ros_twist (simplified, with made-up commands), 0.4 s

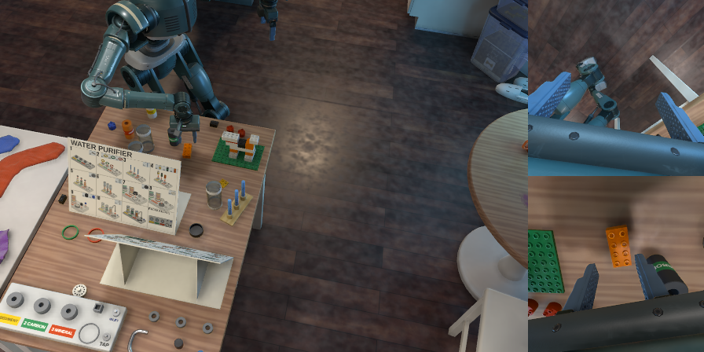R 398 -304 76, 1 0 -100, -77 -64 -1, 48. L 347 277 242, 0 0 -100, 83 -56 0, 110. Base. Camera 1355 -1140 1567, -33 48 -81, 79 61 4

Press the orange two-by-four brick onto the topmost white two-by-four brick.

right_twist: {linear: {x: -0.010, y: -0.007, z: -0.031}, angular: {x: 0.00, y: -0.02, z: -0.09}}
right_gripper: {position: 0.048}
left_twist: {linear: {x: 0.000, y: 0.000, z: 0.000}, angular: {x: 0.00, y: 0.00, z: 0.00}}
left_gripper: {position: 0.110}
cmd_vel: {linear: {x: 0.000, y: 0.000}, angular: {z: 0.000}}
